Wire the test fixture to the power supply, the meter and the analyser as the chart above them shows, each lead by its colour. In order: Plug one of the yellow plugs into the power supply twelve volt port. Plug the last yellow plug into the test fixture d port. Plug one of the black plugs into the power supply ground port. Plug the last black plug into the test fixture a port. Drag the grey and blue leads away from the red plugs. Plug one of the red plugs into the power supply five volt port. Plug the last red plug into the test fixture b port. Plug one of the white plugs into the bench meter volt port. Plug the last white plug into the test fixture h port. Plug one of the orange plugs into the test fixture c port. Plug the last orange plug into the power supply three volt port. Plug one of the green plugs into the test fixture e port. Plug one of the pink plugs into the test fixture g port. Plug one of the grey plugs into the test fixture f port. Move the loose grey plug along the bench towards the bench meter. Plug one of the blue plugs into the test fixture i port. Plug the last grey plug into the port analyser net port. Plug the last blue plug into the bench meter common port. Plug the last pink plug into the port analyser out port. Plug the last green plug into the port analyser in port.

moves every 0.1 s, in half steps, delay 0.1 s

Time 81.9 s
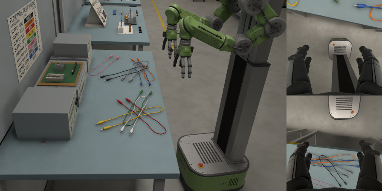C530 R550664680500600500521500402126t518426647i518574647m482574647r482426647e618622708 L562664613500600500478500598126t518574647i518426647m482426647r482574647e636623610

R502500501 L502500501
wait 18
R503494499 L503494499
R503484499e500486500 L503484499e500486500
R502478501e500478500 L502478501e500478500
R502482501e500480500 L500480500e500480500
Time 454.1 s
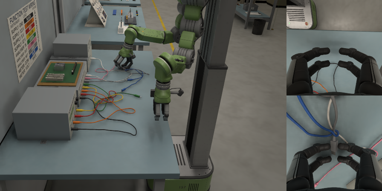C530 R474697684476597498425481437015t519485631i518516631m482514630r482486631e564641701 L527676512499600500506500400020t519518631i518482630m482482630r482518630e556633581

Rt500497500m500495500r500505500
Rm500495500r500505500
Rm500495500r500505500
Rm500495500r500505500
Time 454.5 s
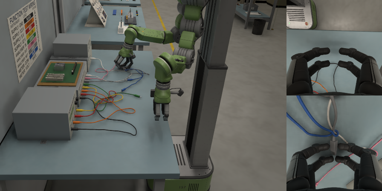C530 R474697684476597498425481437018t519482630i518516630m482508631r482492631e564641701 L527676512499600500506500400020t519518631i518482630m482482630r482518630e556633581

Rt500506498i500493497m500494496r500506496
Rt500514493i500481489m500483487r500517487
Rt500516492i500479487m500481485r500519485
Ri500481489m500482487
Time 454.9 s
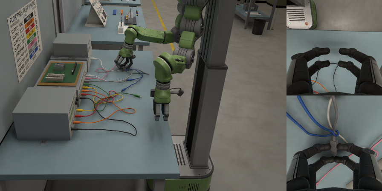C530 R474697684476597498425481437011t519486629i518513629m482505629r482495629e564641701 L527676512499600500506500400020t519518631i518482630m482482630r482518630e556633581

Ri500480488
Rm500482487
Ri500479486m500481487r500519486
Rt500512493i500478486m500481486r500520486
Rt500513493i500478485m500480486r500520485
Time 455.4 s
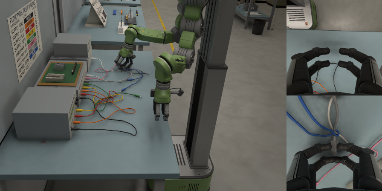C530 R474697684476597498425480437010t519487629i518513630m482505629r482495629e564641701 L527676512499600500506500400020t519518631i518482630m482482630r482518630e556633581

Rt500513492i500477484m500480485r500521484
Rt499514491i500476483m500479483r500522483
R501500503t499512493i500479486m500482487r500519486
R499498513505508496500t499509495i500483489m500485490r500515489
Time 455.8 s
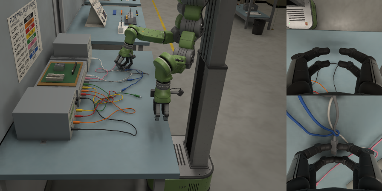C530 R474697684476597498425480437010t518487629i518513630m482505629r482495629e564641701 L527676512499600500506500400020t519518631i518482630m482482630r482518630e556633581

R498496527508516491500t500506497i500486492m500489493r500512492
R498494536508522486500t501504499i500490495m500492496r500508496
R499494538509524484500t501501500i500494497m500496498r500504498
R501496542510528483500i500495498m500497499
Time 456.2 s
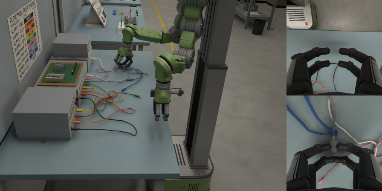C530 R474696690485599506415491447010t519486630i518512630m482505629r482494630e559641700 L527676512499600500506500400020t519518631i518482630m482482630r482518630e556633581

R506500542509530480500t500505498i500494497m500494497r500507497
R507500543507530479500
R506500542506530478500t500506497i500493497m500492496r500508496
R506502545504530477500t500506497i500491496m500491495r500509495
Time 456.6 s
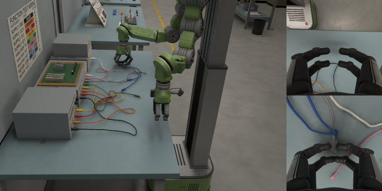C530 R476696699502599513406506467010t519486631i518512630m482506630r482494630e551640699 L527676512499600500506500400020t519518631i518482630m482482630r482518630e556633581

R506502545503530479500
R505504540504524481500t500507496i500490495m500489494r500511494
R503508534504516484500
R503506523503508490500t500509495i500488494m500488493r500512493
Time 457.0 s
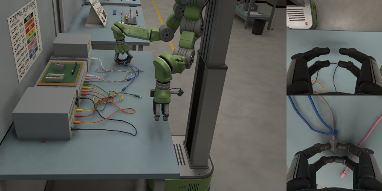C530 R477697707518597513403520484010t519486630i518512630m482505630r482495630e542638700 L527676512499600500506500400020t519518631i518482630m482482630r482518630e556633581

hold
Ri500487493m500487492r500513491
R504506505500498500500t499510494i500486493m500486491r500514491
hold
